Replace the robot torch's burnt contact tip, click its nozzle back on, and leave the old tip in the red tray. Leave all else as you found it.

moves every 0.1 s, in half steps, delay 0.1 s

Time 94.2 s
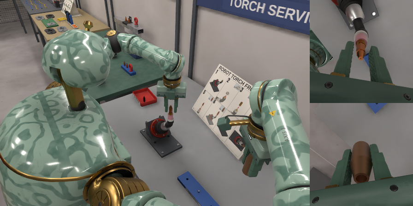C536 R556619342500600500495500600028e540579273 L512641434500600500600500508026e453578475

L498498500502392500500
L498498500500392500500
L498498500500392498500
L500498500502394500500
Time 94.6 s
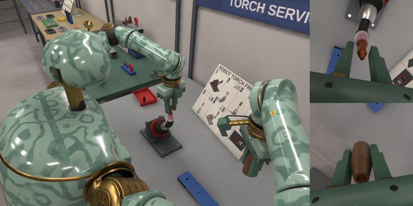C536 R556619342500600500495500600028e540579273 L512641434500600500568500574026e452571472

L500500500500392500500
L500500500500392500500e497478485
L498498500500392500500e499494496
L498498500502392500500e500502502
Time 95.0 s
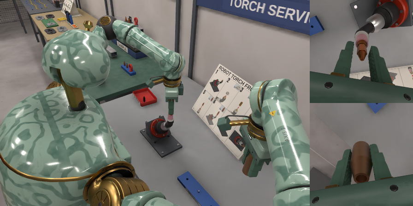C536 R556619342500600500495500600028e540578273 L512641434500600500492500600026e451564467

L498498500502392500500e500502502
L500498500500392498500e500502502
L498498500500392498500e500502502
L498500500500392500500e500498498
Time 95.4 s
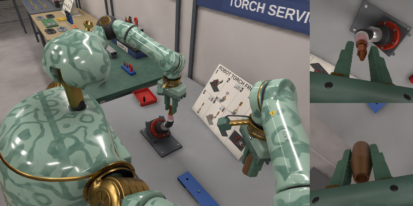C536 R556619342500600500495500600028e540578273 L512641434500600500415500552026e451564467

L498500500500392500500e502484484
L500498500502408500500
L498498500502450500500
hold
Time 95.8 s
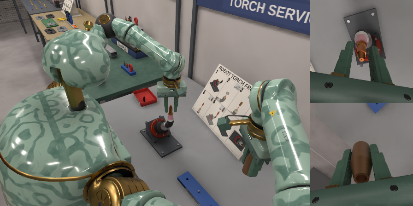C536 R556619342500600500495500600028e540579273 L512641434500600500401500486026e451561464

hold
L500500500500502500474
hold
hold
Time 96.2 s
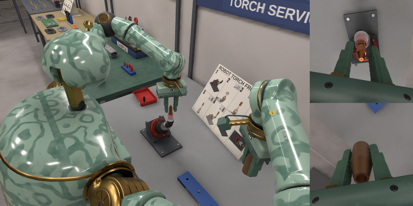C536 R556619342500600500495500600028e540579273 L512641434500600500402500481024e451560463

hold
L498498500498516500500
L498498500498558500500
L499498498500592500500
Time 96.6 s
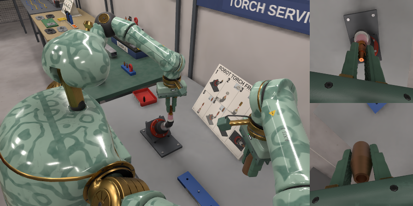C536 R556619342500600500495500600028e540579273 L512641434500600500401500486012e451561464

L500498498498604500500
L500498498498606501500
L500498498498604501500
L500498498498604500500
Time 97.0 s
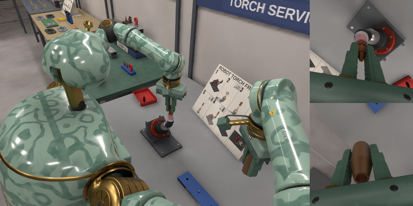C536 R556619342500600500495500600028e540579273 L511641434500600501418499558012e452569470

L500498498498604500500
L500498498498606501500
L500498498498604501500
L501498496498604500500
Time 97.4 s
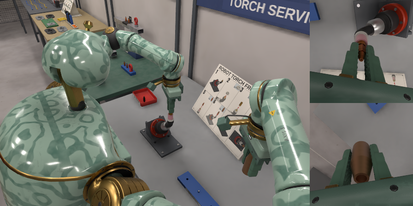C536 R556619342500600500495500600028e540579273 L511641434500600500486500599012e453579475

L501498496498604500500
L501498496498604500500
L501498496498606500500
L501498496500604500500
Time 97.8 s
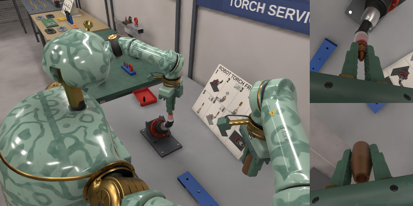C536 R556619342500600500495500600028e540579273 L511641435500600500562500579012e454587478

L501498496498606500500
L501498496498606500500
L501498496498606500500e513544499
L501498496498604500500
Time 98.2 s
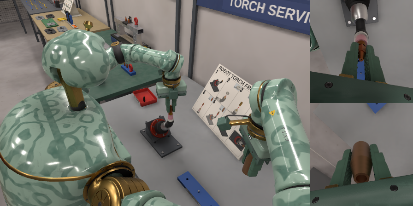C536 R556619342500600500495500600028e540579273 L511641435500600500600500509012e456596479

L501498496498604500500
L501498496498604500500e512544495
L501498496498604500500
L499498496498604500500e505514497
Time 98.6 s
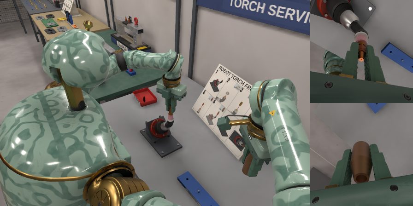C536 R556619342500600500495500600028e540578273 L511641435500600501575501434012e458605478

L499498496498604500500e500498500
L499498498500604500500e500496500
L499498498500606500500e502502499
L499498498498606501500e502504499
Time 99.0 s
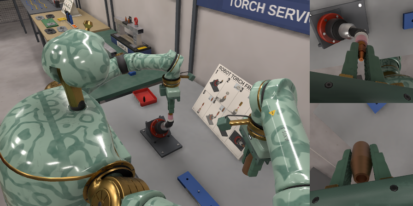C536 R556619342500600500495500600028e540579273 L511641434500600501495501400012e459608478

L499498498498606501500e500500500
L499498498500606500500e500500500
L499498498500604500500e502504499
L500498500500588500500
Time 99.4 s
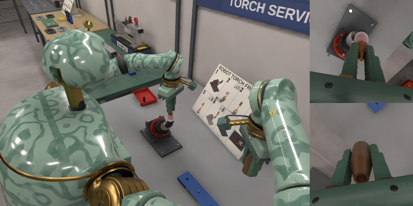C536 R556619342500600500495500600028e540579273 L511641434500600500431500428012e459608478

L500498500500546500500
L500498500500512500500
hold
hold
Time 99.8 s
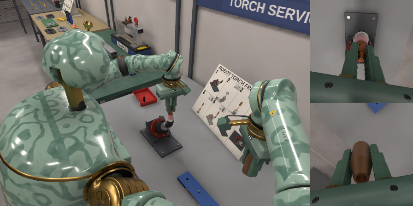C536 R556619342500600500495500600028e540579273 L511642434500600500408500461012e459610478

L500498500500520500500
L500498500500538500500
L500498500500536500500
L500498500500524500500
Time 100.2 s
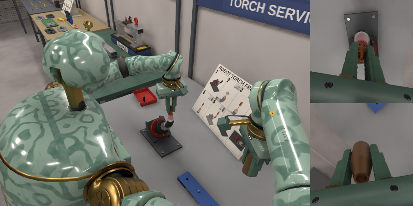C536 R556619342500600500495500600028e540579273 L511642434500600500403500478012e460611477

L500498500500514500500
hold
hold
R489498518500498498500 L500498500500502500520
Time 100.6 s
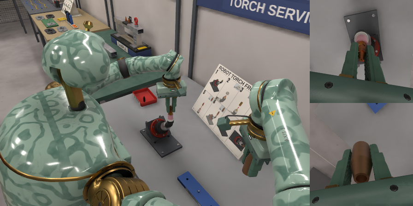C536 R556619342500600500495500600028e540579273 L511642434500600500401500485012e460612477

R480500538500494498500 L500496500
R469500560500490500500 L500480500
R460500579500488500500 L498460500
R454500588500486500500 L493434502
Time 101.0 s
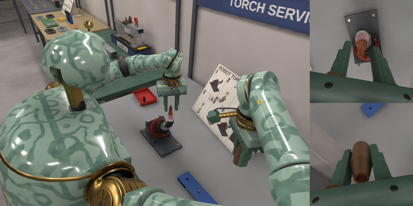C536 R551620352500600500489500599028e542576279 L512638434500600500401500486032e460611477

R453500592502484500500 L487420511500498500540
R453500592502484500500 L465436535500488500540
R451500591502484500500 L441462556500478500540
R451500593502486500500 L430480568500474500538
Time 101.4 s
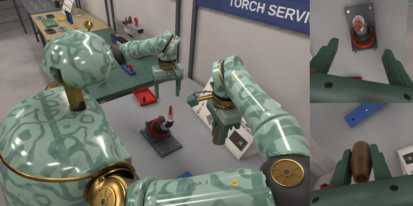C536 R541620372500600500478501597028e547571298 L506624439500600500402500480087e456597479

R453500594500486500500 L427488571500474500500
R453500592500484500500 L427492571500474502500
R453500592502484500500 L425492570500474502500
R453500592502484500500 L425492570501474502500
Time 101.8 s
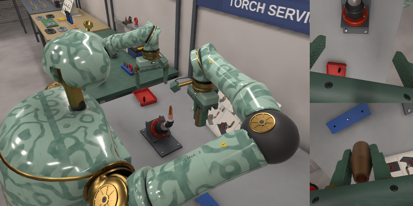C536 R531621393500600499466501594028e546568320 L490622455500600500408500461110e435594488

R453500594502484500500 L427492571502474500500
R453502594502486499500 L430492568500476500500
R455500592502486499500 L436492563500478502500e407474492
R455500592502484500500 L449494547501482502500e428480491
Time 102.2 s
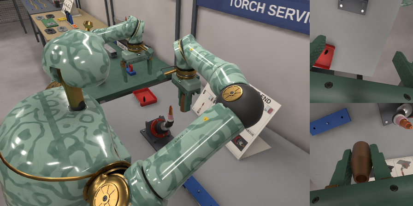C536 R520621414500600499456501590028e540567341 L474620470500600500417500444110e412590490

R456504588502484500500 L466496531502488500500e456494494
R464518574502488499500 L484498517e481494495
R475534554502492499500
R487546528 L500498498
